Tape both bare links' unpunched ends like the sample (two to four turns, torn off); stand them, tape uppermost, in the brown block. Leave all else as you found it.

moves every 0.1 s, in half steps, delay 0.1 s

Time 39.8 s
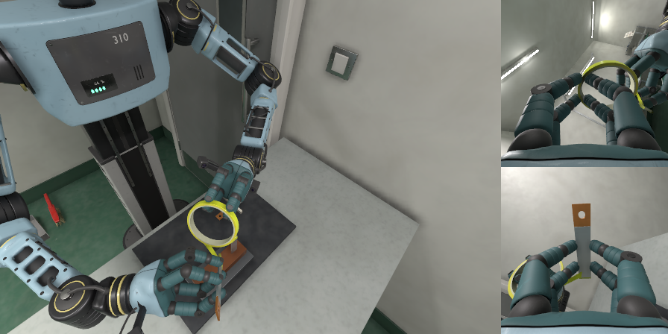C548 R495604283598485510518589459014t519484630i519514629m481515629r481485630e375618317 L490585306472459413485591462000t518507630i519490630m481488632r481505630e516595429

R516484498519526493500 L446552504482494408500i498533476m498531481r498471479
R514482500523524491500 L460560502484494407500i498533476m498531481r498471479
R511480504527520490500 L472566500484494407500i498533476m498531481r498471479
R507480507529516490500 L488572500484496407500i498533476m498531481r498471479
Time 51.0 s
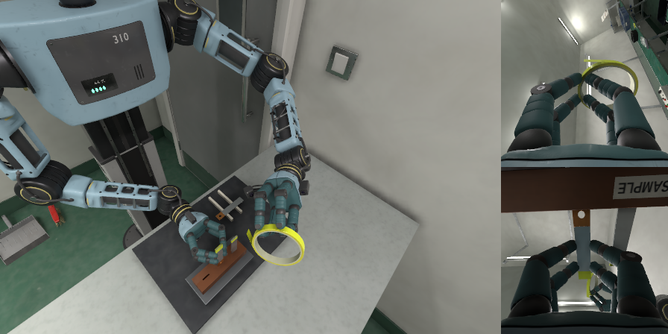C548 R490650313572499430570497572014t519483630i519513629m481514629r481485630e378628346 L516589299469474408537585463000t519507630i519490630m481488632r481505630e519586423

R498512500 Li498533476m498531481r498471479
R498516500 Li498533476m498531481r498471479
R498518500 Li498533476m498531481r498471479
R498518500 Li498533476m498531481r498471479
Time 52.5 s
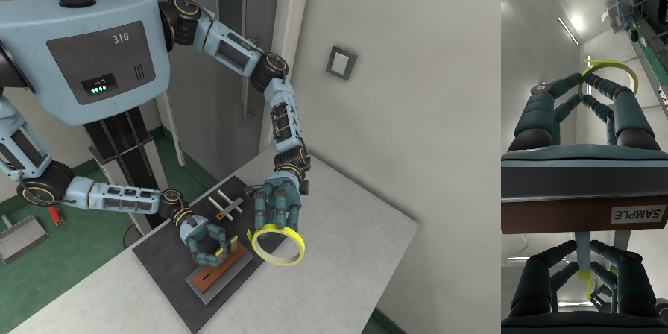C548 R490655312572499430570497572016t519482630i519515630m481515630r481483630e379628346 L516589299469474408537585463000t519507630i519490630m481488632r481505630e519586423

Rt500495500i500504500m500505500r500496500 Li498533476m498531481r498471479
Rt500492501i500510501m500509501r500492501 Li498533476m498531481r498471479
Rt500494501 Li498533476m498531481r498471479
Li498533476m498531481r498471479
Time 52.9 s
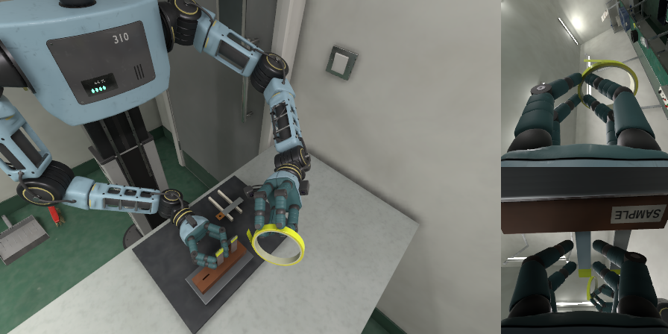C548 R490655313572499430570497572032t519475631i519523630m481523630r481477631e379628346 L516589299469474408537585463000t519507630i519490630m481488632r481505630e519586423

Li498533476m498531481r498471479
R491496507 Li498533476m498531481r498471479
R484492515 Li498533476m498531481r498471479
R470484529 Li498533476m498531481r498471479
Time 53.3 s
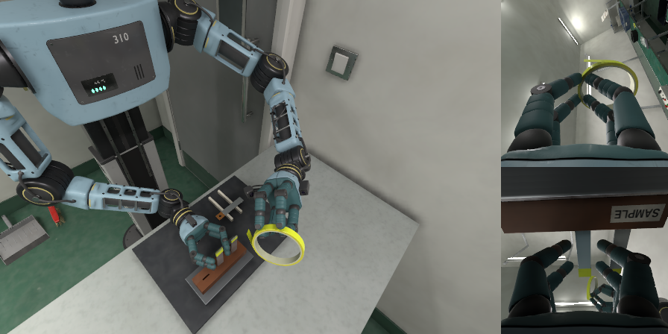C548 R490654313572499430570497572035t519474631i519525631m481525631r481475631e378628346 L516589299469474408537585463000t519507630i519490630m481488632r481505630e519586423

R460476540498498498500 Li498533476m498531481r498471479
R469460553495484493500 Li498533476m498531481r498471479
R488448558490466487500 Li498533476m498531481r498471479
R509446563486448486500 Li498533476m498531481r498471479
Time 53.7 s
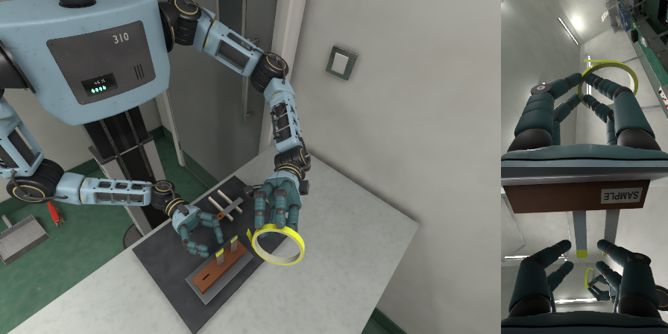C548 R485648322577496436564497577035t519474631i519525631m481525631r481475631e370628346 L516589300469474408537585463000t519507630i519490630m481488632r481505630e519586423

R522450564480436487500 Li498533476m498531481r498471479
R528462565474430492500 Li498533476m498531481r498471479
R530476564469426498500 Li498533476m498531481r498471479
R532494564463426510500 Li498533476m498531481r498471479
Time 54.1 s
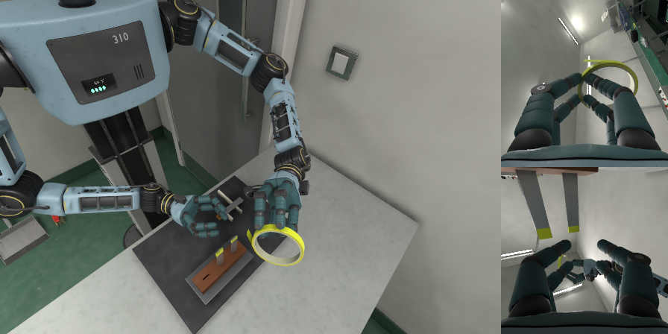C548 R490641334595485472529506595035t519474631i519525631m481525631r481475631e368624332 L516589299469474408537585463000t519507630i519490630m481488632r481505630e519586423

R531508562458430518500 Li498533476m498531481r498471479
R531520558453434525500 Li498533476m498531481r498471479
R530526552450438532500 Li498533476m498531481r498471479
R529530546449444536500 Li498533476m498531481r498471479
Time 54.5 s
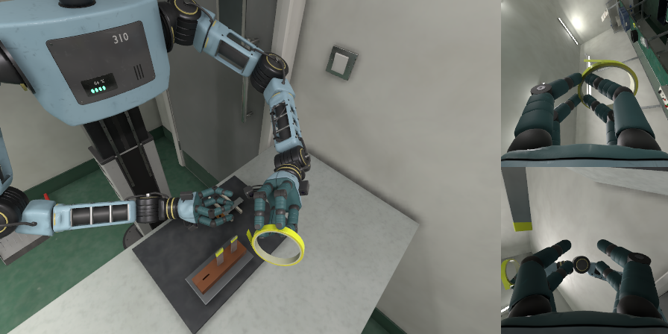C548 R496643346599495514488532594035t519474631i519526631m481525631r481474631e374618317 L516589299469474408537585463000t519507630i519490630m481488632r481505630e519586423

R527530543449448540500 Li498533476m498531481r498471479
R522530539454454541500 Li498533476m498531481r498471479
R519530534458458543500 Li498533476m498531481r498471479
R515528530464464546500 Li498533476m498531481r498471479
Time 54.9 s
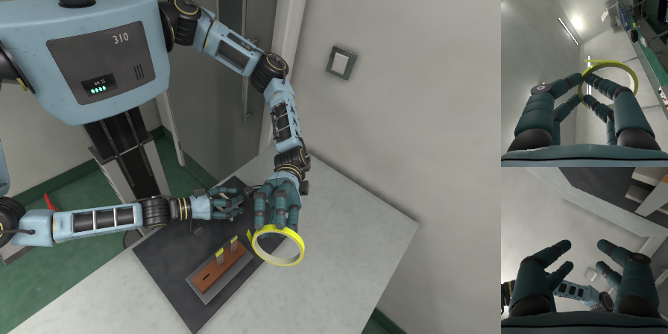C548 R500650353589525538454549574035t519474631i519526631m481525631r481474631e383611309 L516589299469474408537585463000t519507630i519490630m481488632r481505630e519586424

R512526527469470549500 Li498533476m498531481r498471479
R508524527473476551500e568476494 Li498533476m498531481r498471479
R506522525476482554500e576472497 Li498533476m498531481r498471479
R503522522478488556500 Li498533476m498531481r498471479
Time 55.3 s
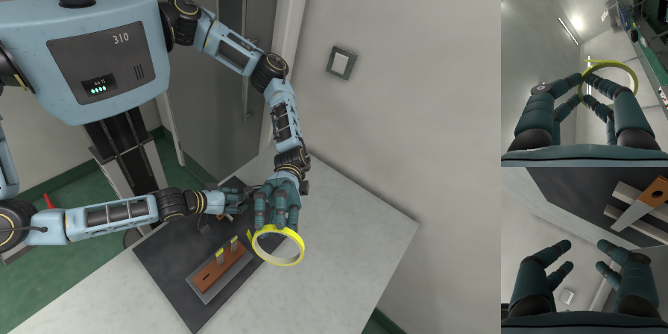C548 R502655358570556544430543557035t519474631i519526631m481525631r481474631e394607307 L516589299469474408537585463000t519507630i519490630m481488632r481505630e519586424

R501520520479494560500 Li498533476m498531481r498471479
R499518518477502562500 Li498533476m498531481r498471479
R494516517473510563500 Li498533476m498531481r498471479
R492514515471518561500 Li498533476m498531482r498471479
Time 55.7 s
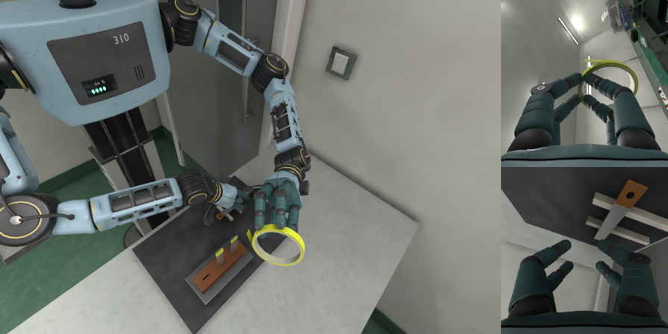C548 R502660361544583535418521552035t519474631i519526631m481525631r481474631e409602310 L516589299469474408537585463000t519507630i519490630m481488632r481505630e519586424

R490510514468522559500 Li498533476m498531482r498471479
R488506514468524555500 Li498533476m498531481r498471479
R486502512467526551500 Li498533476m498531481r498471479
R485500510470524541500 Li498533476m498531481r498471479
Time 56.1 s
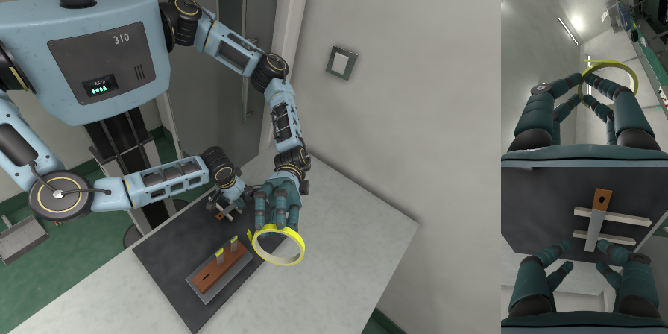C548 R500662363516598514421504561035t519474631i519526631m481525631r481474631e423597320 L516589299469474408537585463000t519507630i519490630m481488632r481505630e519586424

R487498506474520532500 Li498533476m498531482r498471479
R488498504481514521500 Li498533476m498531482r498471479
R492498501488508514500 Li498533476m498531481r498471479
R494498501 Li498533476m498531481r498471479
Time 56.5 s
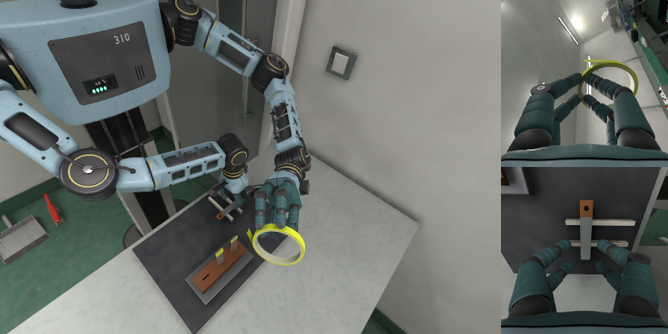C548 R498662364501600501427500569035t519474631i519526631m481525631r481474631e430594328 L516589299469474408537585463001t519507630i519490630m481488632r481505630e519586424

R496498501498502502500 Li498533476m498531481r498471479
Li498533476m498531482r498471479
Li498533476m498531482r498471479
Li498533476m498531481r498471479
R496500501t500501500 Li498533476m498531481r498471479
R496508501t500505499i500493499m500493499r500507499 Li498533476m498531481r498471479
R496518499t500503500i500497500m500497500r500503500 Li498533476m498531482r498471479
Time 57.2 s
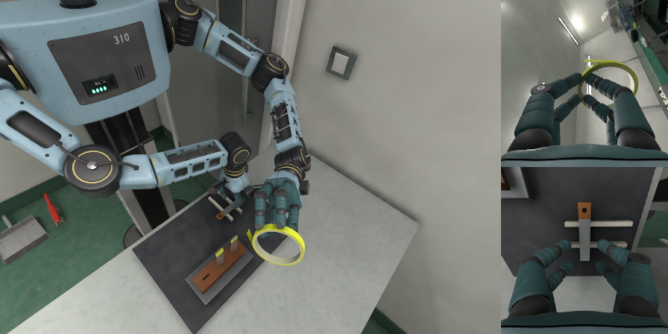C548 R498662364500600500428500569035t519475631i519525631m481525631r481475631e430594329 L516589299469474408537585463000t519507630i519490630m481488632r481505630e519586424

R494532499t500506499i500491498m500491498r500510498 Li498533476m498531482r498471479
R494542499t500499500i500501500m500501500r500500501 Li498533476m498531481r498471479
R494544499t500499501i500502501m500502501r500498501 Li498533476m498531481r498471479
R496536499t500498501i500503501 Li498533476m498531481r498471479
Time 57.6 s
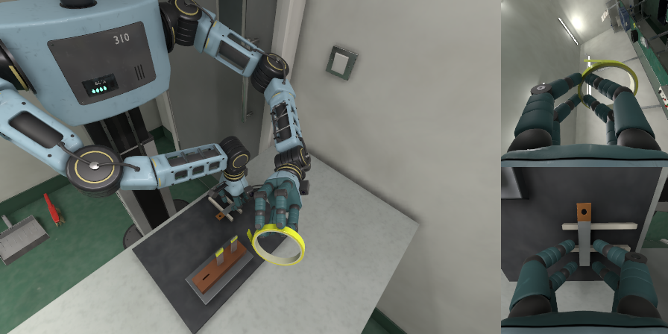C548 R497668364500600500428500569026t519478631i519520630m481520630r481480631e430596331 L516589299469474408537585463000t519507630i519490630m481488632r481505630e519586424

R498524500r500498500 Li498533476m498531482r498471479
R496516501 Li498533476m498531482r498471479
R496508501 Li498533476m498531481r498471479
Li498533476m498531481r498471479
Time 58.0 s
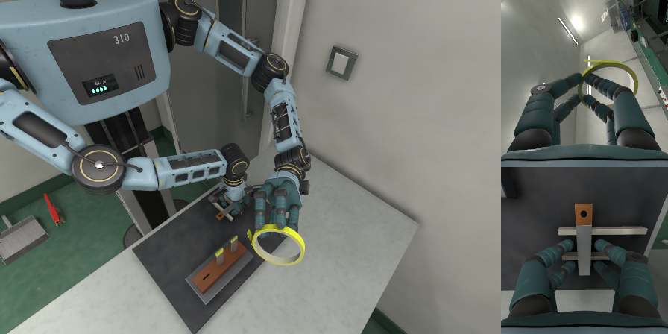C548 R497673364500600500428500569029t519477631i519522631m481523631r481478631e430597333 L516589299469474408537585463001t519507630i519490630m481488632r481505630e519586424

Li498533475m498531481r498471479
Li498533476m498531482r498471479
Li498533476m498531482r498471479
Rt500501500m500499500r500501500 Li498533476m498531481r498471479
Rt500505499i500494499m500494499r500506499 Li498533476m498531481r498471479
Rt500509498i500489497m500488497r500512497 Li498533476m498531481r498471479
Rt500514495i500480493m500480493r500520493 Li498533476m498531482r498471479
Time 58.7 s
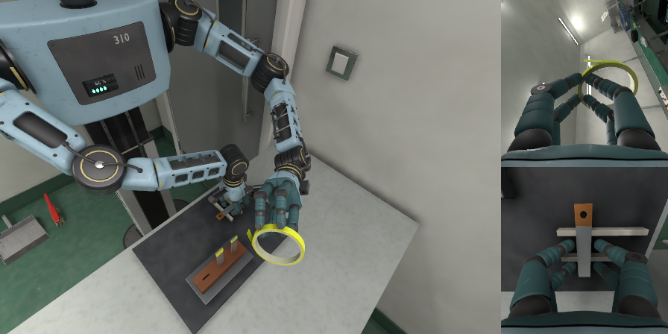C548 R497673363500600500428500569020t519482631i519518630m481518630r481482630e430597333 L516589299469474408537585463000t519507630i519490630m481488632r481505630e519586424

Rt500513496i500482493m500481493r500519493 Li498533476m498531482r498471479
Rt500510496i500485494m500484493r500516493 Li498533476m498531481r498471479
Rt500511496i500482493m500481492r500519492 Li498533476m498531481r498471479
Rt500516493i500475488m500475487r500525487 Li498533476m498531481r498471479
Rt500517492i500474486m500473486r500527486 Li498533476m498531482r498471479
Ri500474486m500473485r500527485 Li498533476m498531482r498471479
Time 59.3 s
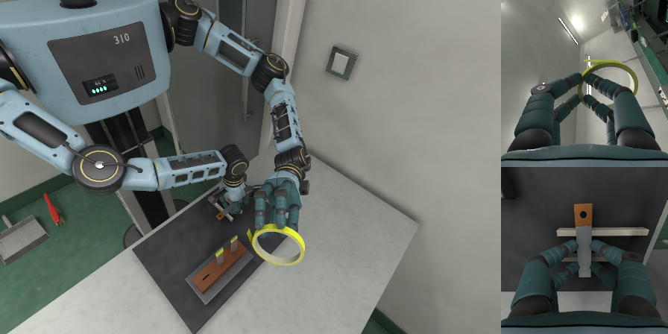C548 R497673363500600500428500569014t519485629i519515629m481515630r481485630e430597332 L516589299469474408537585463000t519507630i519490630m481488632r481505630e519586424

Rt500518492i500473485m500472485r500528485 Li498533476m498531481r498471479
Ri500472485m500472484r500528484 Li498533476m498531481r498471479
Rm500471484r500529484 Li498533476m498531481r498471479
Ri500471484 Li498533476m498531482r498471479
Li498533476m498531482r498471479
R498490500 Li498533476m498531481r498471479
R498476500 Li498533476m498531481r498471479
R498456498500498500500 L496496501501500504500i498533476m498531481r498471479
R495440497504492497500 L496494501500500512500i498533476m498531482r498471479
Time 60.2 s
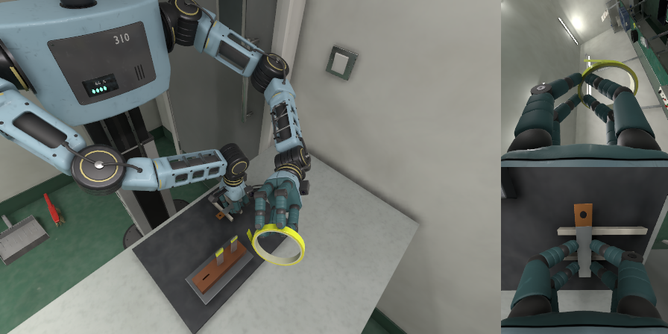C548 R497671363500600500428500569014t519485629i519515629m481515630r481485630e430596331 L516589299469474408537585463000t519507630i519490630m481488632r481505630e519586424

R495436491509474491500 L496486501502500538500i498533476m498531482r498471479
R493444483516456483500 L496476501502502564500i498533476m498531481r498471479
R491454477521442477500 L496470503502504585500i498533476m498531481r498471479
R490458473524438472500 L496468503502506593500i498533476m498531481r498471479
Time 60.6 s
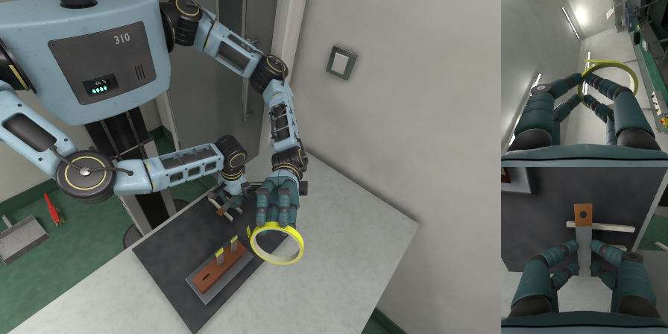C548 R497661362506600506417502556014t519485629i519515629m481515630r481485630e426594320 L516586300476468408514592464000t519507630i519490630m481488632r481505630e518590425

R488460473526436468500 L495470507500510597500i498533476m498531482r498471479e485530508
R490462471527438466500 L493472509498514597500i498533476m498531482r498471479
R489462469529442465500 L492474511496516598500i498533476m498531481r498471479
R489460467529446463500 L488478514494520596500i498533476m498531481r498471479
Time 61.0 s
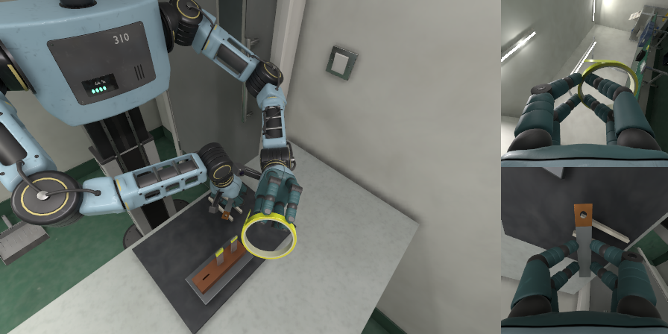C548 R496654357519595526403513522014t519485629i519515629m481515630r481485630e415594309 L516581301492459409458584466000t519507630i519490630m481488632r481505630e515595427

R489458465529450461500 L486480516492522596500i498533476m498531481r498471479
R488456461527454462500 L485482518490524595500i498533476m498531482r498471479
R488456461527458462500 L483484519490526595500i498533476m498531482r498471479
R488456459526462460500 L481486521488528593500i498533476m498531481r498471479
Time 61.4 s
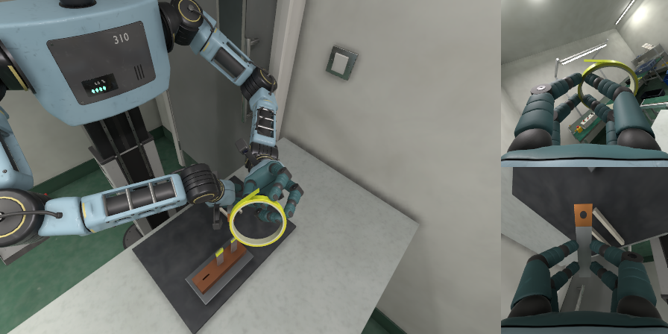C548 R494646352528583549406533497014t519485629i519515629m481515630r481485630e405595302 L515577303506455411415544472000t519507630i519490630m481488632r481505630e511602429

R488456459526466458500 L481488521486530593500i498533476m498531481r498471479e481524509
R488454459526468458500 L481490521483530591500i498533476m498531481r498471479
R488454457526472458500 L479494521483532591500i498533476m498531482r498471479
R487454455526476456500 L479494521483532589500i498533476m498531482r498471479
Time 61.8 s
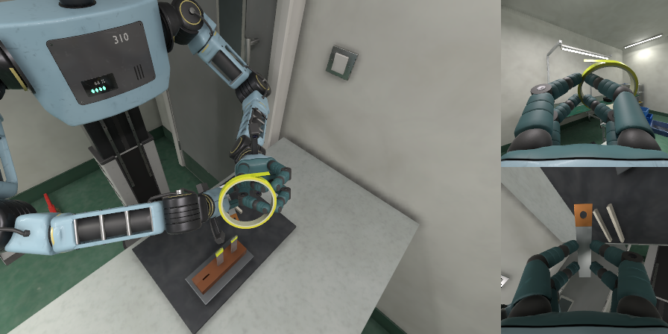C548 R493638345534566567419557486014t519485629i519515629m481515630r481485630e397598300 L512576307516454413401489488000t519507630i519490630m481488632r481505630e508606431

R487456453523480454500 L479494521481532590500i498533476m498531481r498471479
R487454453523484452500 L479494521479532590500i498533476m498531481r498471479
R487454451523488452500 L479498521479534590500i498533476m498531481r498471479e477524507
R488454449525490450500 L479498519477534590500i498533476m498531482r498471479e477522507
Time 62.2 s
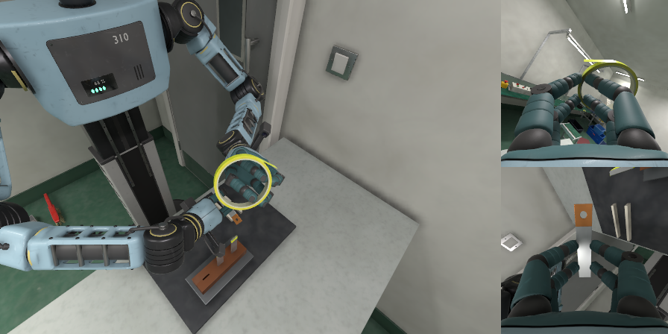C548 R491629337541545579439579487014t519485629i519515629m481515630r481485630e391601301 L509575310524455414422438511000t519507630i519490630m481488632r481505630e503611433

R488454449523494448500 L479500519477534588500i498533476m498531482r498471479
R488454449523498448500 L479498519475534589500i498533476m498531481r498471479
R486454447523502448500 L479500519475534589500i498533476m498531481r498471479
R486454445522506446500 L477500520475534589500i498533476m498531481r498471479
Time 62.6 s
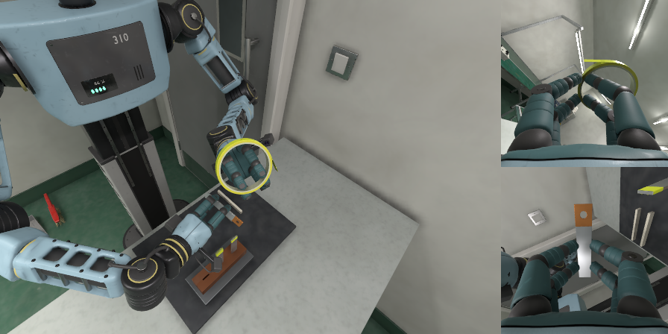C548 R489621327549520585467594497014t519485629i519515629m481515630r481485630e389605303 L506575313530458414469411534000t519507630i519490630m481488632r481505630e497616435

R486452445522510446500 L476502518475534589500i498533476m498531482r498471479
R486452447522512446500 L476502518473534587500i498533476m498531482r498471479
R486450447520516446500 L474502518473534587500i498533476m498531481r498471479e452526505
R486450447520518446500 L474502516471534587500i498533476m498531481r498471479e450526505
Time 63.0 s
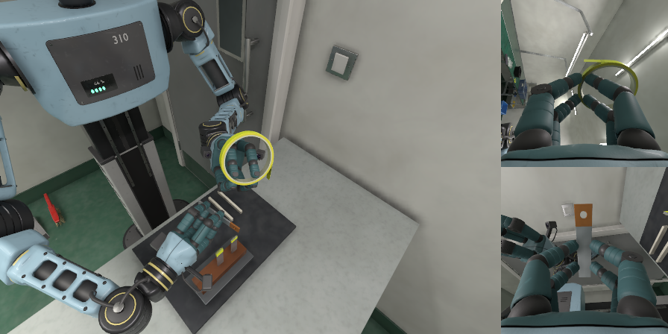C548 R487612317555491583499599511014t519485629i519515629m481515630r481485630e389608306 L502576316534461414526416548000t519507630i519490630m481488632r481505630e489621436

R486448447520522446500 L474502514471534587500i498533476m498531482r498471479e446524502
R486448449520526446500 L472504512471534587500i498533476m498531482r498471479
R487446453521528448500 L469506511473534587500i498533476m498531481r498471479
R488444457521530448500 L467508509473534587500i498533476m498531481r498471479
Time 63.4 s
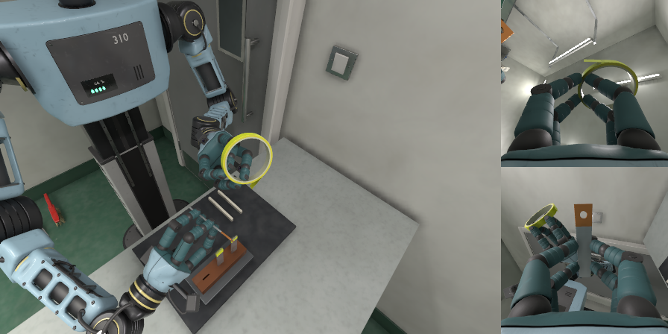C548 R485602307559464572532592520014t519485629i519515629m481515630r481485630e390611310 L498577318535465413573453549000t519507630i519490630m481488632r481505630e479625437

R488444461519532451500 L466510505473534587500i498533476m498531482r498471479
R489444465519532453500 L464510501473534587500i498533476m498531482r498471479
R492444471520532455500 L461510496472534585500i498533476m498531482r498471479
R493446479518532457500 L458510492474532583500i498533476m498531481r498471479
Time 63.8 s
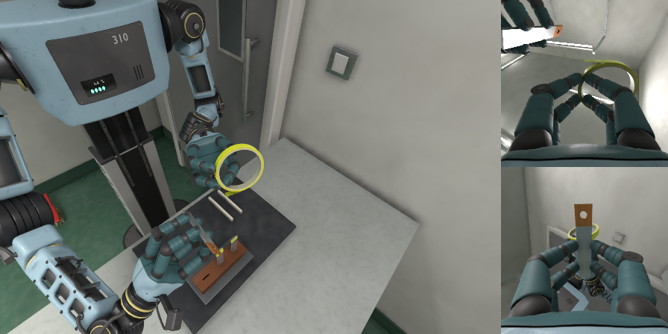C548 R483592299556439556562576521014t519485629i519515629m481515630r481485630e392615315 L492579318535469411594505535000t519507630i519490630m481488632r481505630e466628437

R496454486515528465500 L460510490476528572500i498533476m498531481r498471479
R497462492512522474500 L466508491481524560500i498533476m498531482r498471479
R499474496508514483500 L475506494486518543500i498533476m498531482r498471479
R500482500504510487500 L483502496492512527500i498533476m498531482r498471479
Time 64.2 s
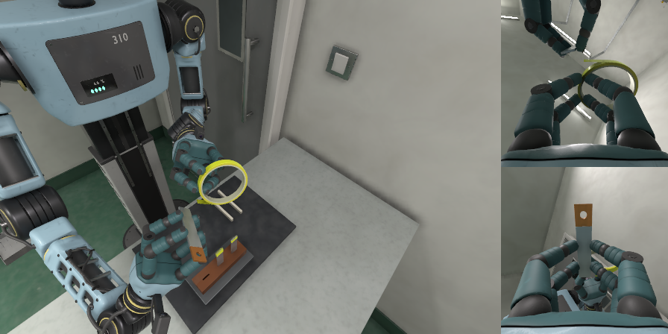C548 R482584296550424541578560516014t519485629i519515629m481515630r481485630e395617321 L485581316533471410586548516000t519507630i519490630m481488632r481505630e456628435

Li498533476m498531481r498471479
L496498501499504504500i498533476m498531481r498471479
L498498502i498533476m498531482r498471479
Li498533476m498531482r498471479
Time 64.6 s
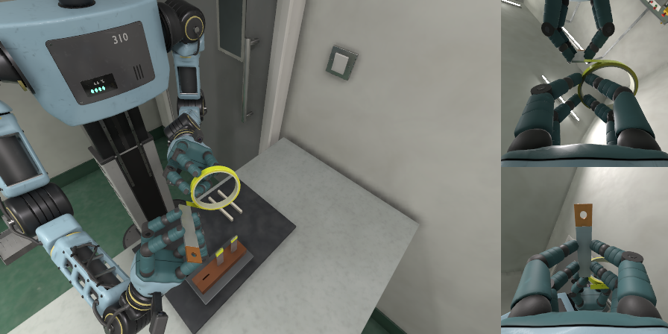C548 R482583296548421539581557514014t519485629i519515629m481515630r481485630e396617321 L484581316531472409582556511000t519507630i519490630m481488632r481505630e456628435

Li498533476m498531481r498471479
Li498533476m498531481r498471479
Li498533476m498531481r498471479
R499498504 L501500504i498533476m498531482r498471479
R501498506 Li498533476m498531482r498471479
L501500506i498533476m498531481r498471479
L501500504i498533476m498531481r498471479
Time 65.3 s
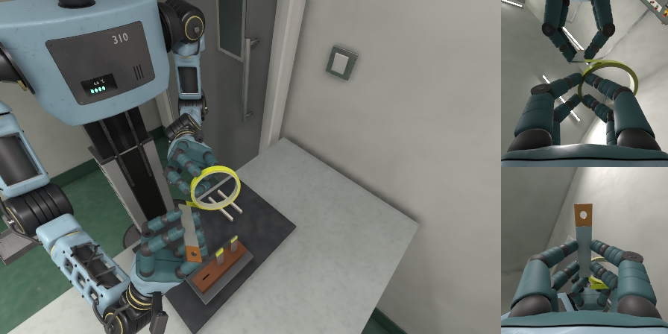C548 R482583296548421539581557514014t519485629i519515629m481515630r481485630e396617322 L484581316531472409582556511000t519507630i519490630m481488632r481505630e456628435

Li498533476m498531481r498471479
Li498533476m498531482r498471479
Li498533476m498531482r498471479
L500498500i498533476m498531481r498471479
L502498498498500502500i498533476m498531481r498471479
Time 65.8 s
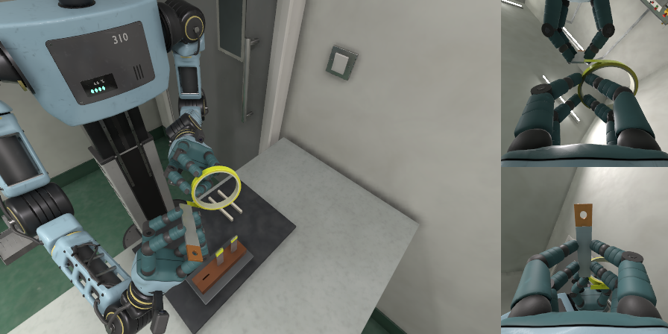C548 R482583296548421539581557514014t519485629i519515629m481515630r481485630e396617322 L484581316531472409582556511000t519507630i519490630m481488632r481505630e456628435

L507496491i498533476m498531481r498471479
L510496484496502503500i498533476m498531482r498471479
L509494480i498533476m498531482r498471479
L507492481i498533476m498531481r498471479
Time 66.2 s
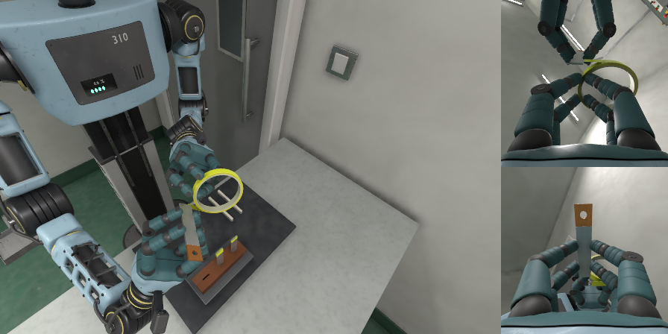C548 R482583296548421539581557514014t519485629i519515629m481515630r481485630e396617322 L486581313531471409582557509000t519507630i519490630m481488632r481505630e457628432

L504490485i498533476m498531481r498471479
L499490492i498533476m498531481r498471479
L496488499t501481489i498533476m498531482r498471479
L494486503i498533476m498531482r498471479
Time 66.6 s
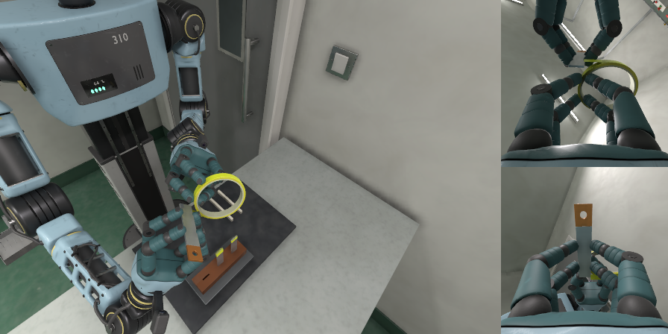C548 R482583296548421539581557514014t519485629i519515629m481515630r481485630e396617322 L486579311531471409582557509000t518507630i519490630m481488632r481505630e458628429

L495484505i498533476m498531481r498471479
L495486505i498533476m498531481r498471479
L497490505i498533476m498531481r498471479
Rt500517493i500471483m500470483r500529483 L499494504i498533476m498531481r498471479
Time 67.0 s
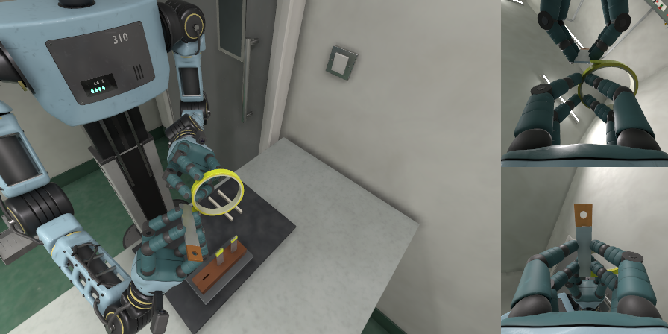C548 R482583296548421539581557514014t519485629i519515629m481515630r481485630e396617322 L485577311531471409582557509000t518507630i519490630m481488632r481505630e459628429

Li498533476m498531481r498471479
Li498533476m498531481r498471479
Li498533476m498531481r498471479
Li498533476m498531481r498471479
R499502504498500502500 L498498502499500496500i498533476m498531481r498471479
R499510504491500505500 L497496505502500488500i498533476m498531481r498471479
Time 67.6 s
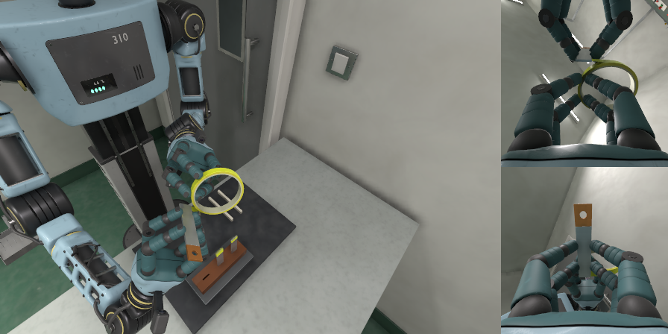C548 R482583296548421539581557514014t519485630i519514629m481515630r481485630e395617322 L485577311531471409582557509000t518507630i519490630m481488632r481505630e460628429

R501524504481502511500 L486492502508500473500i498533476m498531481r498471479
R505536503473504520500 L471486498514502456500i498533476m498531481r498471479
R511544504470506527500 L450490493519504439500i498533476m498531481r498471479
R517544504471508533500 L430506490524506428500i498533476m498531481r498471479
